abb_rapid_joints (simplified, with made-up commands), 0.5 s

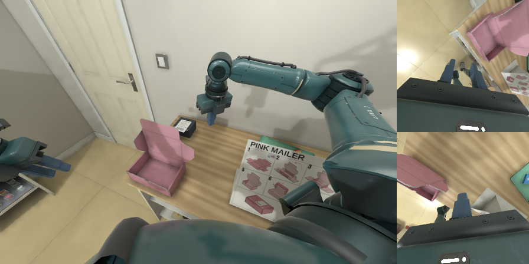R joints 93 57 -84 110 88 -93 53, 456 -252 1109, 13 0 -99, 0 -100 0, 0. L joints 76 63 -67 110 -87 83 -143, 458 238 1097, 15 -30 -94, -17 -95 27, 36. Torso joints 490. Base. Head -25 42. Camera 105 -35 1425, 67 -31 -67, -42 -91 0
T_ROB_R: MoveAbsJ [92.5,56.9,-83.7,110.0,88.0,-92.9,53.1], v10, fine, tool0;
T_ROB_R: g_MoveTo 0.0;
T_ROB_L: MoveAbsJ [75.8,62.7,-67.3,109.7,-86.9,82.7,-142.9], v10, fine, tool0;
T_ROB_L: g_MoveTo 36.0;
Set_torso [489.8];
Set_base [0.0,0.0,0.0];
Set_head [-25.0,42.0];

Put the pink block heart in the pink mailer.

T_ROB_R: MoveAbsJ [85.9,76.1,-83.6,112.1,85.9,-86.9,37.6], v300, fine, tool0;
T_ROB_R: g_MoveTo 56.6;
T_ROB_L: MoveAbsJ [75.8,62.7,-67.3,109.8,-87.0,82.8,-142.9], v10, fine, tool0;
